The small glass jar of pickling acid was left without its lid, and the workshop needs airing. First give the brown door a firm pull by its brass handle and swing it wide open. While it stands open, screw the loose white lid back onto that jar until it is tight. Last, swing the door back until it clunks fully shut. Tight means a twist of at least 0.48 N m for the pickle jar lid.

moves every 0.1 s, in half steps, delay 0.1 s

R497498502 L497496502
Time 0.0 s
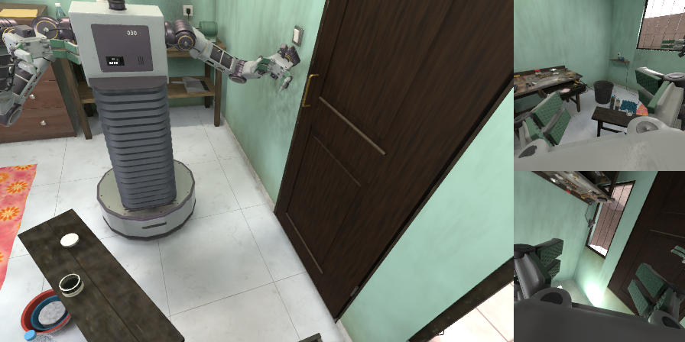C540 R372578444588507453547504588112e268655497 L520597511458506410414468538112e491642633

Le504492505
Le505480513
Le508472519
Le508470519
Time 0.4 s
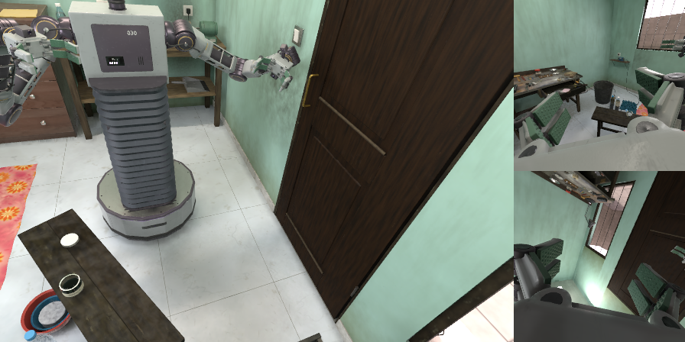C540 R372578444588508453547504588112e268654497 L520597511458506410414467538112e491640635

Le508472517
Le508472517
Le507472515
Le507470515
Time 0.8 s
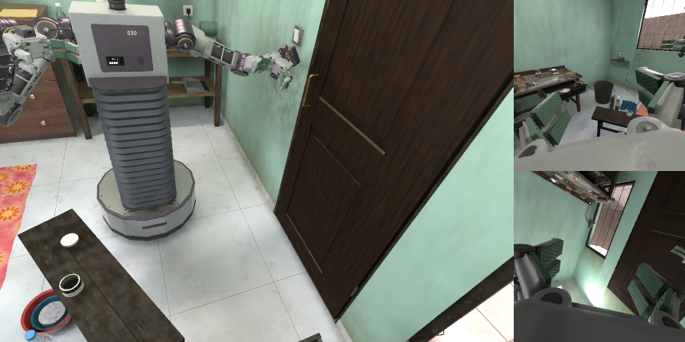C540 R372578444588508453547504588112e268655497 L520597511458506410414467538112e492634639

Le507470515
L496496501e507472512
Le506474511
L498498501499498498460e503478510
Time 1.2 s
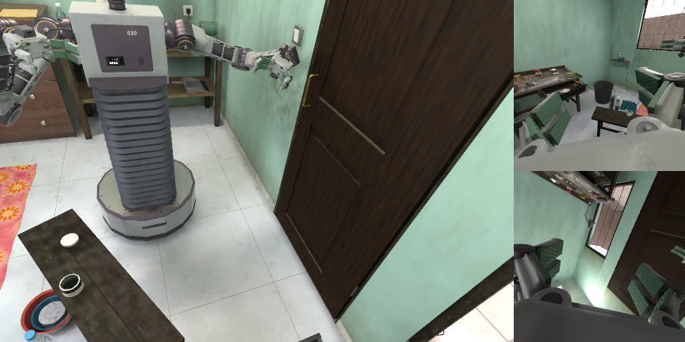C540 R372578444588508453547504588112e268655497 L520597511458506410414467538112e493629642

L505506503500492497460
L512514509500484497460
L521520514499474496462
L529526521501468494500
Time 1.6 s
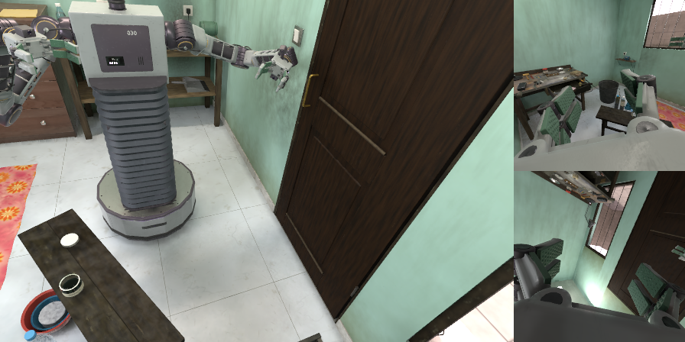C540 R372578444588508453547504588112e268655497 L522599512463507407411468533078e492627646

L534530527501464494500
L535532531499464493500
L537534534498462491500
L539536540498462491500e452506543
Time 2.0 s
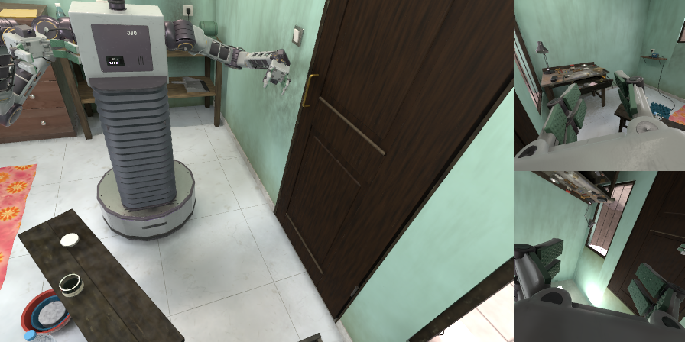C540 R372578444588508453547504588112e268655497 L530607518492508401404473506060e483632653

L540536548498462491500e451504541
L539538553498462491500e443524532
L540540560497464490500e439534525
L541540565496464488500e436526525
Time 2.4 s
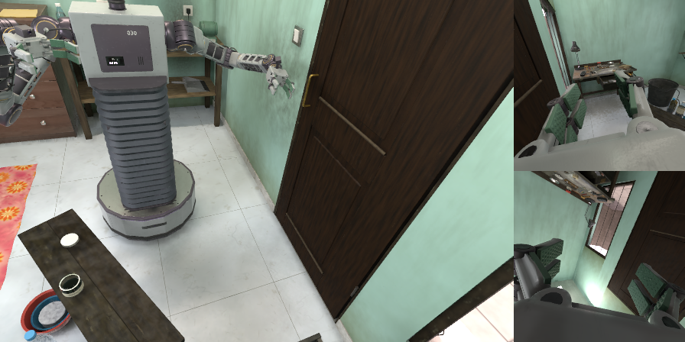C540 R372578444588508453547504588112e268655497 L540616528521506402404479479060e471636662

L537542570496464488500e434520526
L531542572493464488500e432522520
L528544575492464486500e427532511
L525540574493466485500e426538502
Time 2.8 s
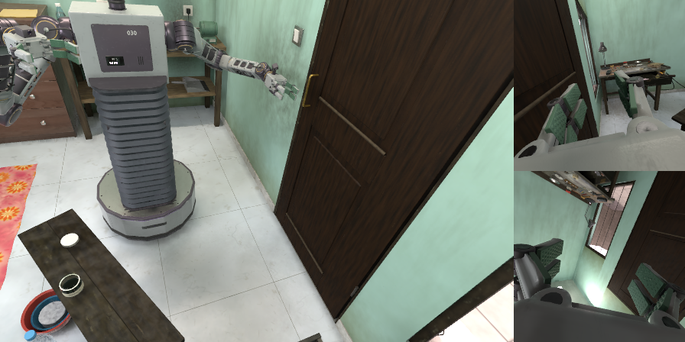C540 R372578444588508453547504588112e268655497 L548625543546499411412486454060e456642667

R497498500 L520538574495466484500
L515530564496468488500e447512506
L509514544499478493500e493454536
L505506526502486499500e528410555
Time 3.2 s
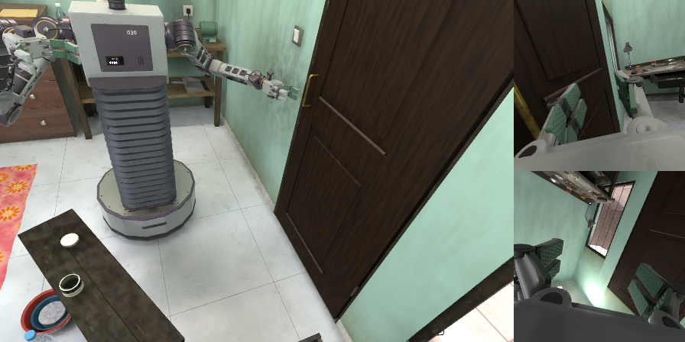C540 R372578444588508453547504588112e268654497 L552633557565490425424493435060e440649667

L505504519503488500500e535406548
L504502518503488500500
L504500518503490500500e518450519
L504500518501490502500e506476511
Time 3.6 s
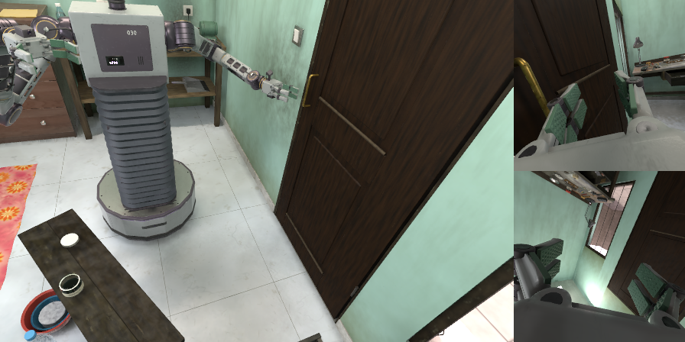C540 R372578444588508453547504588112e268654497 L553634561571492430430494429060e445632676

L502498516502488503500e500492503
L503496513504484502500e500496503
L502494509504482502500e504498499
L502496509505482503500e509498498
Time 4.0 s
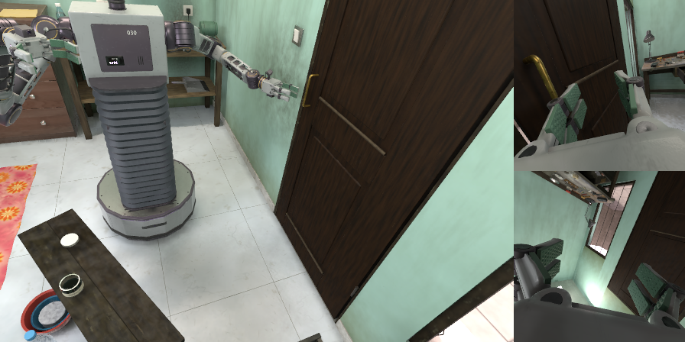C540 R372578444588508453547504588112e268654497 L555635565579495438438495422060e446629678

L502494509504478505500e514494499
L504494512505470506500e523496494
L503498520507464505500e516518488
L503504533507462502500e494554477
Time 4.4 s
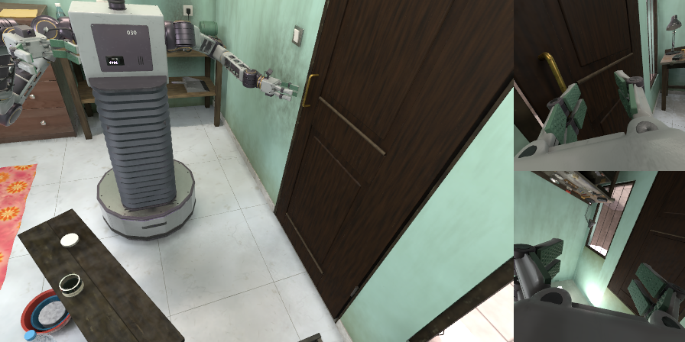C540 R372578444588508453547504588112e268654497 L556635566587500451452495413060e448629677

L501506543504464499500e474576470
R497496502 L498506550503468495500e463576466
L496506544502474496500e463564468
L496504534500480497500e471550472
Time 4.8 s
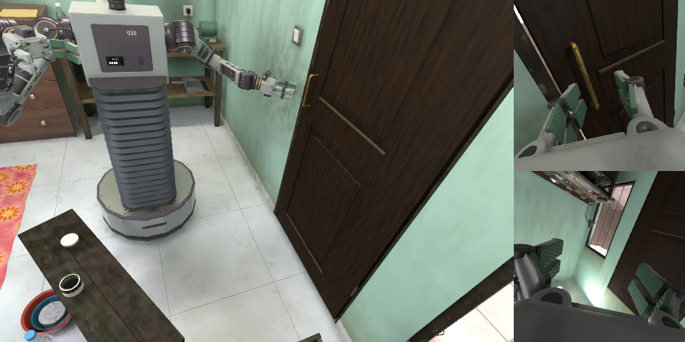C540 R372578444588508453547504588112e268654497 L556637576598501478478500402060e443642672

L498502520500488497500e482530481
hold
hold
hold
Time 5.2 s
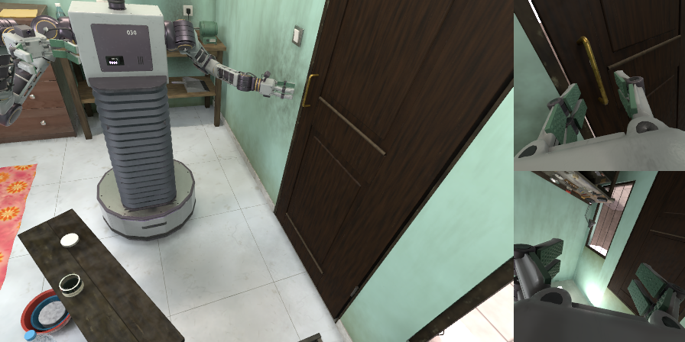C540 R372578444588508453547504588112e268654497 L556638579599500485485500401060e439649668

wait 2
L497494502
L498492504
L498494504
hold
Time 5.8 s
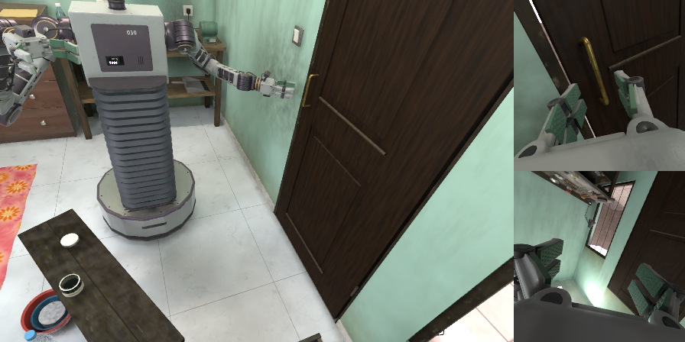C540 R372578444588508453547504588112e268654497 L556637580599500485485500401060e439648668

hold
L513494500500500500476
L530492497
L551488493
L562488492499500498500
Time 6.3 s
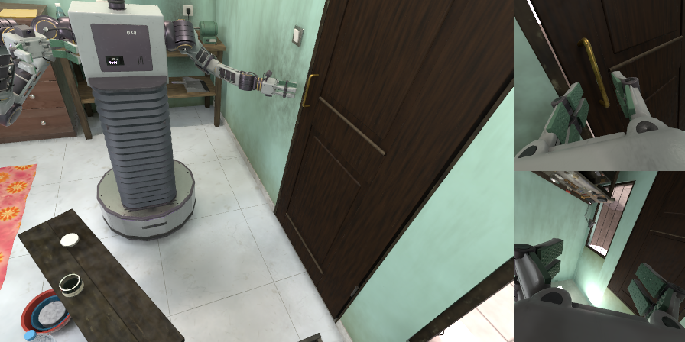C540 R372578444588507453547504588112e268654497 L559637579599500485485500401044e442648667

L565490492
L559492492
L546494494
L530494497
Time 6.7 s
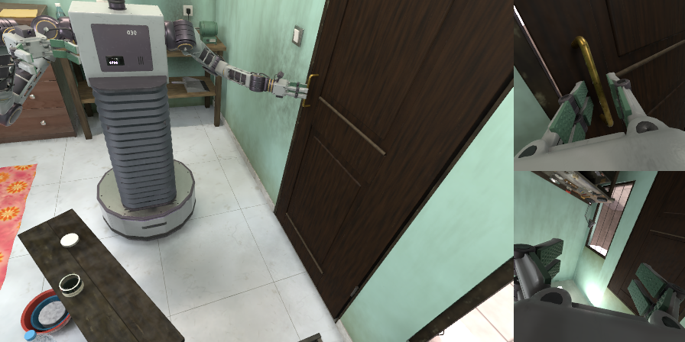C540 R372578444588508453547504588112e268654497 L573635577599500485485500401036e453648663

L513496500
hold
hold
L497496502500500500464
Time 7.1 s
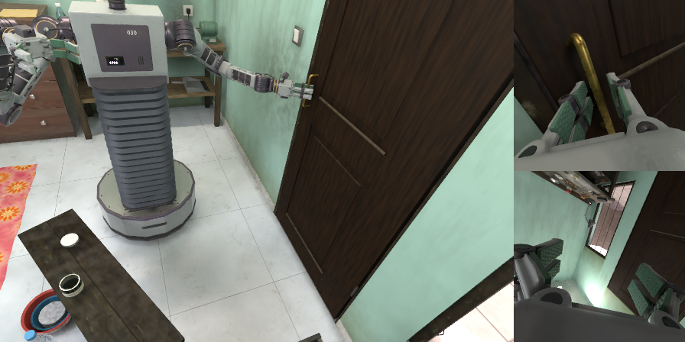C540 R372578444588508453547504588112e268654497 L577635576599500485485500401036e457648662

hold
hold
hold
hold
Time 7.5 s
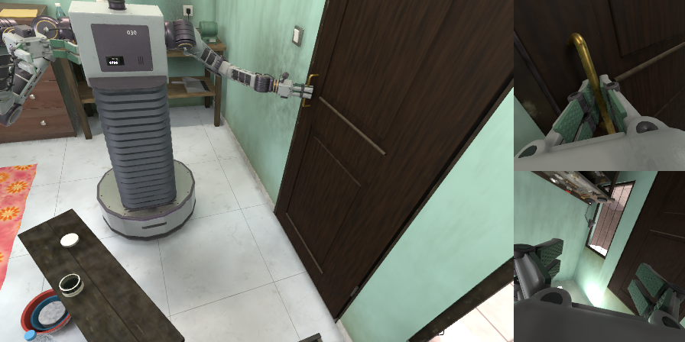C540 R372578444588508453547504588112e268654497 L577635576599500485485500401011e457648662

hold
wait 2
L483496495
L466496486
L445496475
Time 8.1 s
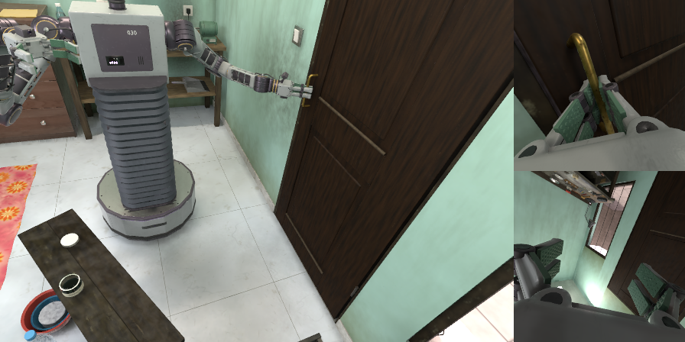C540 R373578444588508453547504588112e268654497 L576635576599500485485499401011e456648662

L429496464503500500500
L416496454
L408496448503500500500
L406496442503500500500
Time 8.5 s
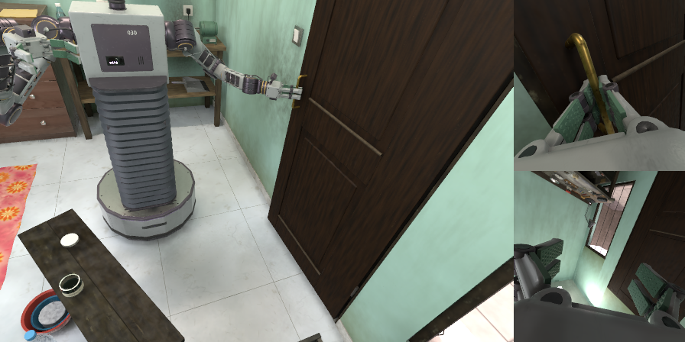C540 R372578444588508453547504588112e268654497 L563635569599499487487499401011e453651661

L407496436
L410496433503500500500e525516470
L412498429e535520460
L415498427e538526448
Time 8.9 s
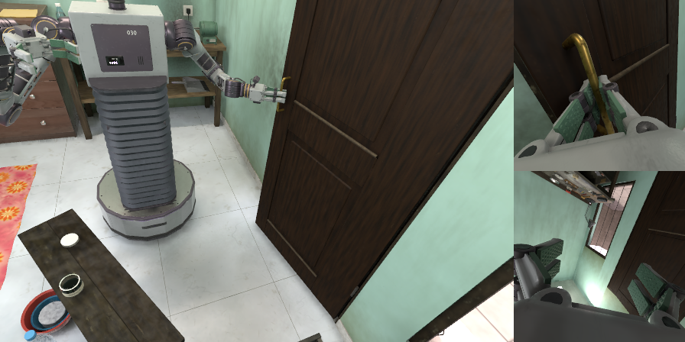C540 R372578444588508453547504588112e268654497 L541635554599499488488499401011e453656656

L415498424504500502500e539530436
L418498422
L421498419
L425498417502502503500
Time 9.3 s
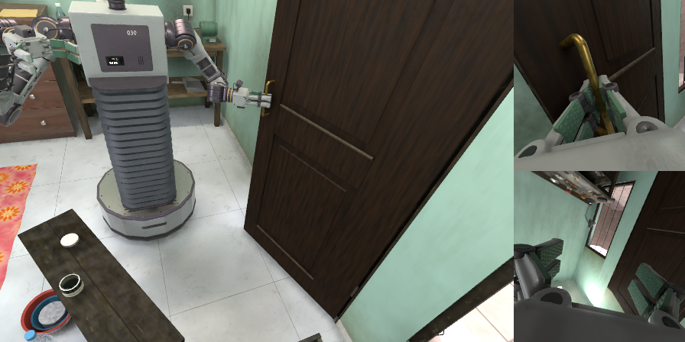C540 R372578444588508453547504588112e268654497 L523635538599499490490499401011e460663643

L430498417504500502500
L432498413
L434498409
L436498405504502502500
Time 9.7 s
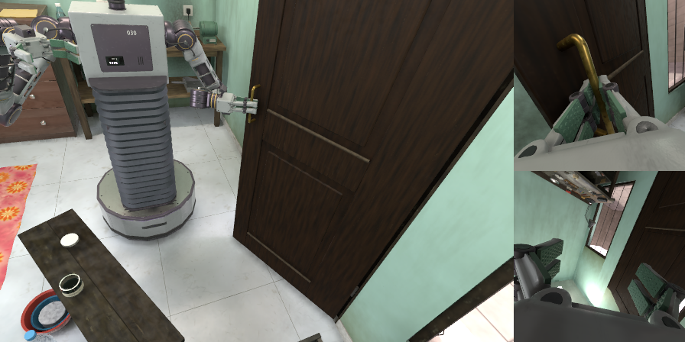C540 R372578444588508453547504588112e268654497 L508635520600499491491499400011e463671621

L439498403
L442498400504500502500
L447498400
L451498399
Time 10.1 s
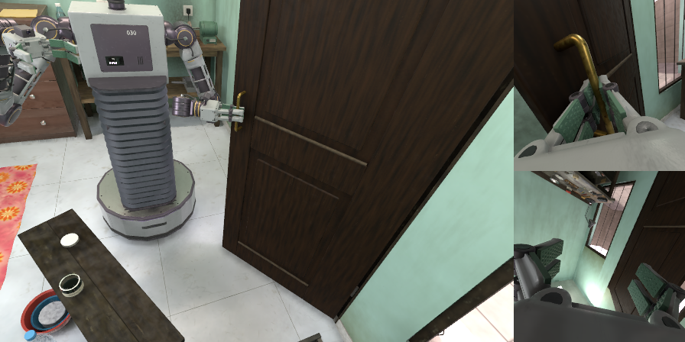C540 R372578444588508452547504588112e268654497 L495635499600499493493499400011e458677597

L454498399
L457500396502502503500
L461500396
L466500395504500502500
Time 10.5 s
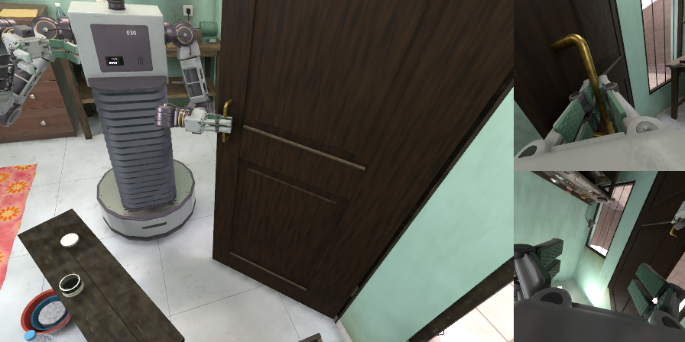C540 R372578444588507453547504588112e268654497 L485635477600499493493499400011e450676574

L469500395
L473500394
L476500394502502503500
L481500398
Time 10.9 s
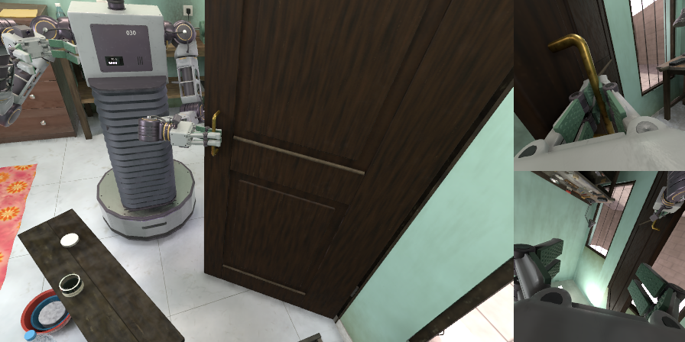C540 R372578444588507453547504588112e268654497 L478635454600498494494498400011e442668553

L484500406504502502500
L489500417
L492500428502502503511
L495500445
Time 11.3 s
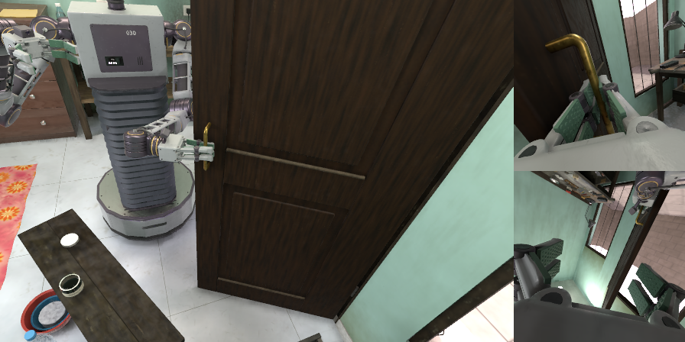C540 R372578444588507453547504588112e268654497 L474635434600498495495499400012e435656536

L498498461502502503500
L501498482
L502498496
hold
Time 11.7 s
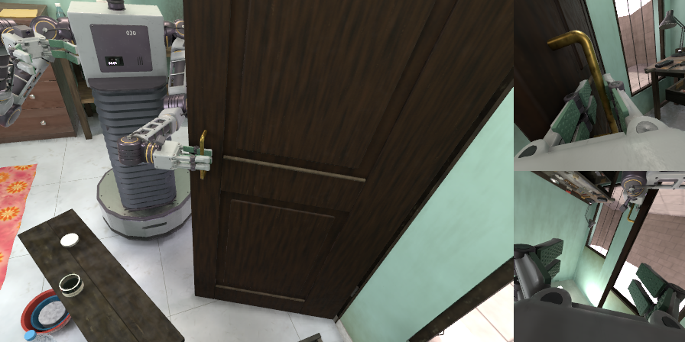C540 R372578444588507453547504588112e268654497 L473635426600499495495500400023e432647528

hold
hold
hold
hold
L505498503
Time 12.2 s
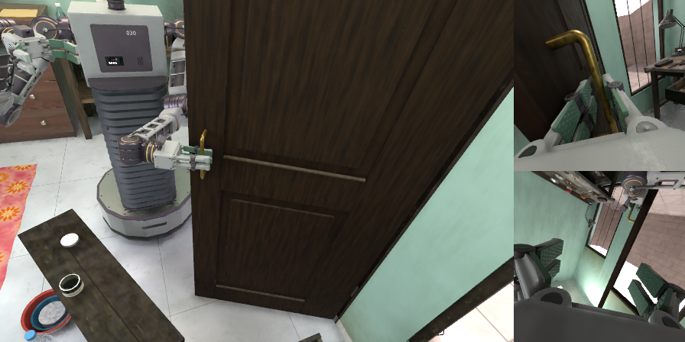C540 R372578444588507453547504588112e268654497 L473635426600500494494500400022e432648529

hold
hold
hold
L485496504
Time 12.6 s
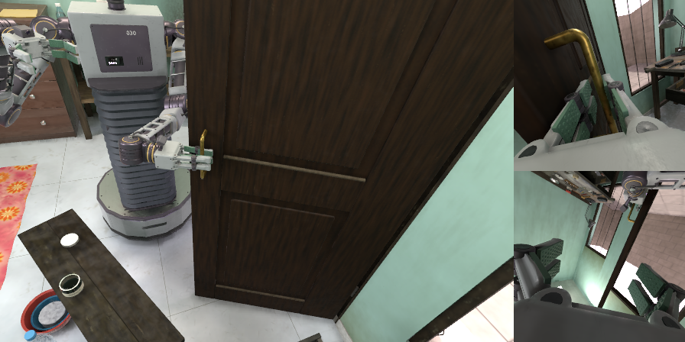C540 R372578444588507453547504588112e268654497 L474636426600500494494500400022e432648529

L467496506
L448496508
L435496511501502502500
L420498515501506504500
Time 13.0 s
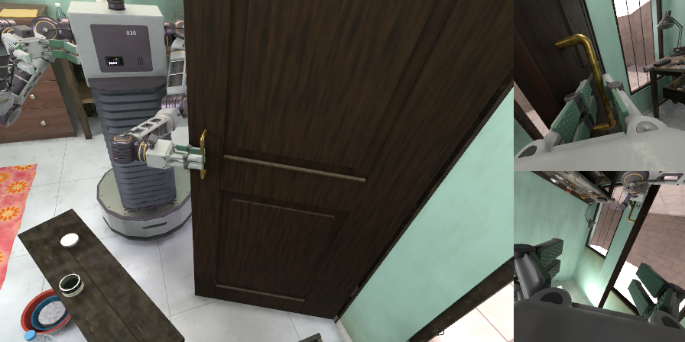C540 R372578444588507453547504588112e268654497 L466635427600500494494500400022e429648529

L416498520499510508500
L439498532501512512500
L472498545503514513500
L489500551503516513500
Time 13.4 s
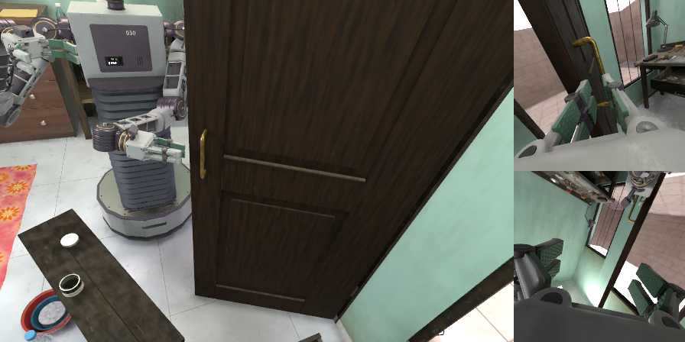C540 R372578444588507453547504588112e268654497 L451636432599507486486501401022e423653533

L496498556503516513500
L501498563504518515500
L509498567504518515500
L514500570505520516500
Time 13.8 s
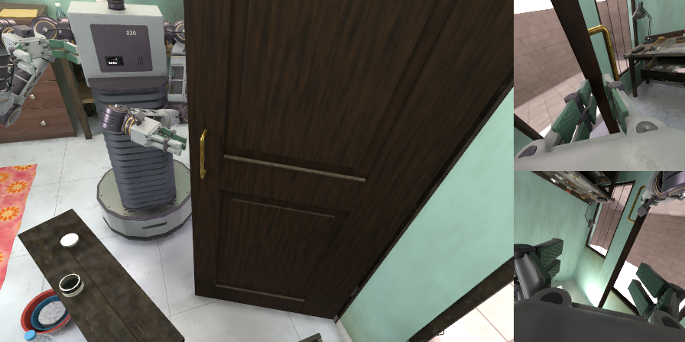C540 R372578444588507453547504588112e268654497 L450636444594518472472501404022e425665545

L518500572508522519500
L526498559509526521500
L541498529509526521500
L546500500510526520500
